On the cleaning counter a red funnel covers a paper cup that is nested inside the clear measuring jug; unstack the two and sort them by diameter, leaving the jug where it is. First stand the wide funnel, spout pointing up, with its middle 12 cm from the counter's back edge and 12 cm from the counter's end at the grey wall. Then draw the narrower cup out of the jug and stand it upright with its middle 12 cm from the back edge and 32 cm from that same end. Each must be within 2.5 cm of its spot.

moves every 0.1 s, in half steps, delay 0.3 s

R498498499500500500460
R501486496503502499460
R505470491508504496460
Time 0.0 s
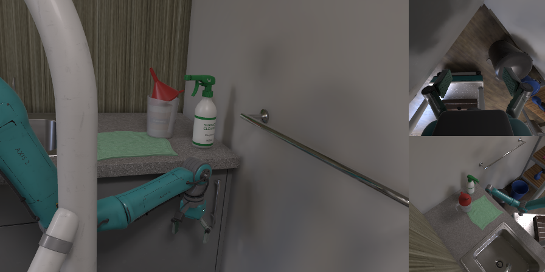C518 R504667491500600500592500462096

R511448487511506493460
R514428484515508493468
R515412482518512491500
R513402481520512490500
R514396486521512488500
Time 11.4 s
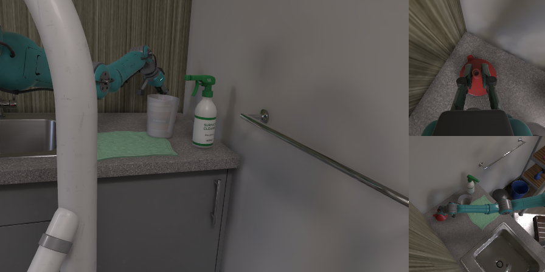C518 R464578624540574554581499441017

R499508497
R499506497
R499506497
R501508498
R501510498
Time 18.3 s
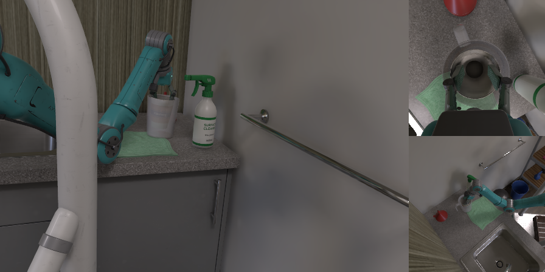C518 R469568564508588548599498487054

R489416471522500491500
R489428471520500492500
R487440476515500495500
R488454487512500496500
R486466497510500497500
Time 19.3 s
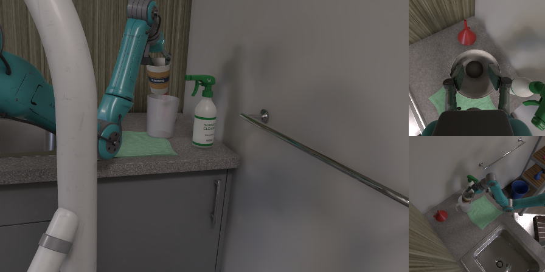C518 R464538557516570569599491486054

R485494514
R470492530
R456492546
R443492560
R433496570498500499500
R432504574497502501500
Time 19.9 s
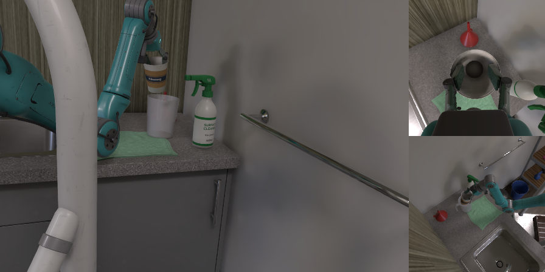C518 R458537564516571569599491485054

R432512574495502502500
R431520571490502503500
R431528569488500504500
R436538569486502504500
R441550564483502505500
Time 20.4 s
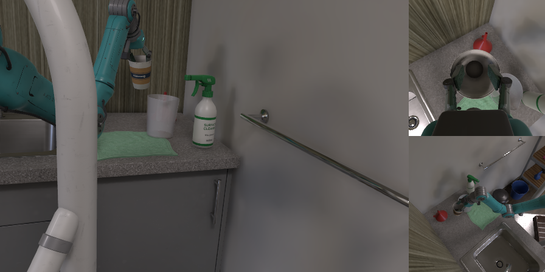C518 R440540584516575565598492485054

R444560557481502506500
R454574547481502506500
R461582537483502505500
R474580525488502504500
R485570514492502504500
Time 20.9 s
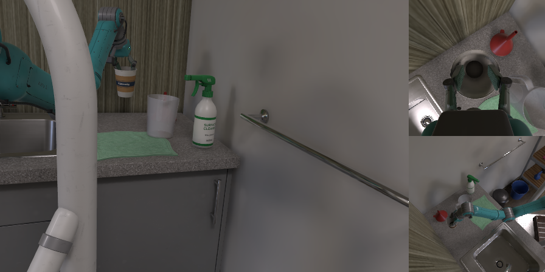C518 R423556602513585550599494484054

R494558504
R498544499
R499532497
R499524497
R501514498
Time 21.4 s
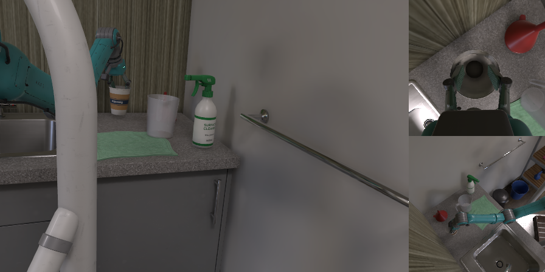C518 R419576606512589544598495483054

R501506498
hold
hold
R501498498
hold
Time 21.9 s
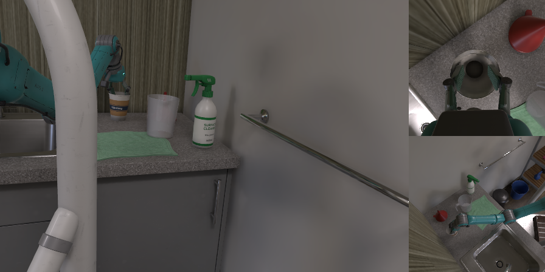C518 R419579607512589544598495483054

R501498498500500500490
R501498498500500500490
R501498496500500500490
hold
R501498498
R501498498500500500491
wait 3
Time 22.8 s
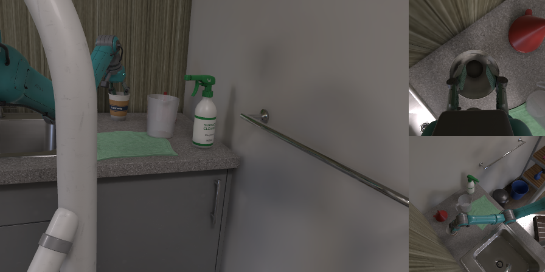C518 R419580607512589544598495483045

hold
hold
hold
R499490497
R499480497
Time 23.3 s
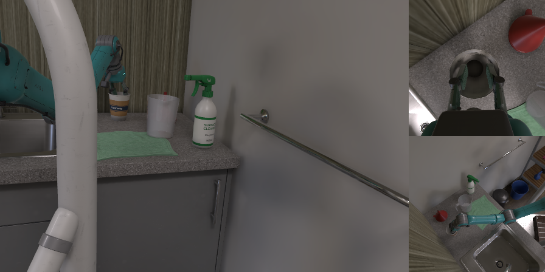C518 R419580606512589544598495483038

R501466498
R501452498
R501448498
R501450498
R501462498
R501482496
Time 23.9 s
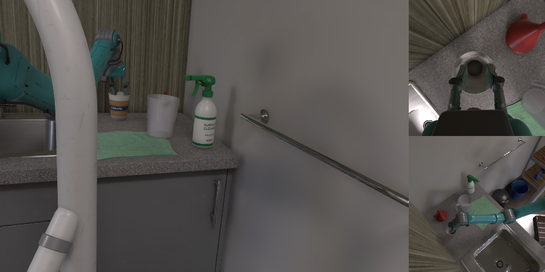C518 R419572606512589544598495483038

hold
hold
hold
R499476491509500499540
R498456482520500498540
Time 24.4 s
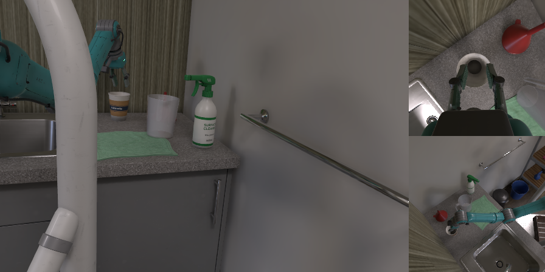C518 R419566606512589544598495483038

R497452471527500497540
R498460463531500496540
R496468458529500497540
R496474456522500497535
R497482461515500499500
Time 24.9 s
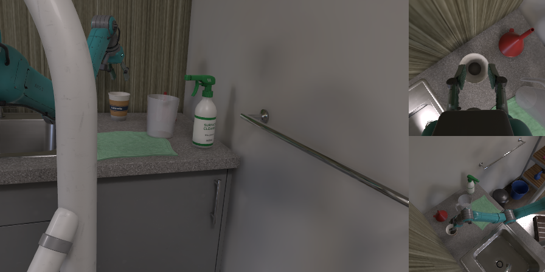C518 R419557601514579560598496482061

R498488470511500500500
R500492481
hold
hold
hold
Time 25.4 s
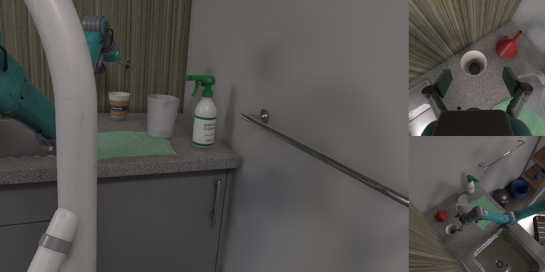C518 R418553592515570570598497482096

hold
hold
hold
hold
hold
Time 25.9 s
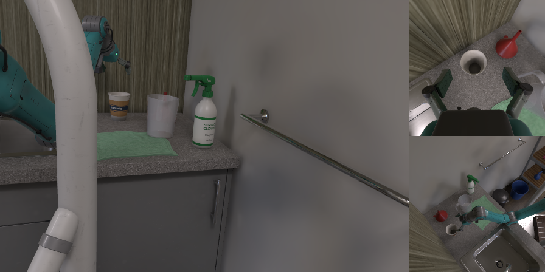C518 R418553592515570570598497482096

hold
hold
hold
hold
hold
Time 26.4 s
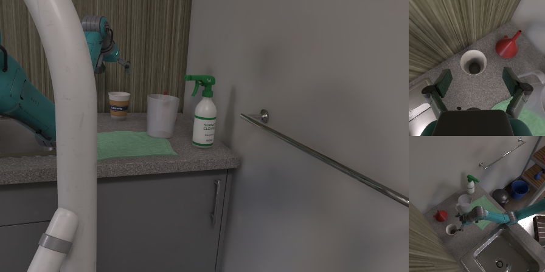C518 R418553592515570570598497482096

done
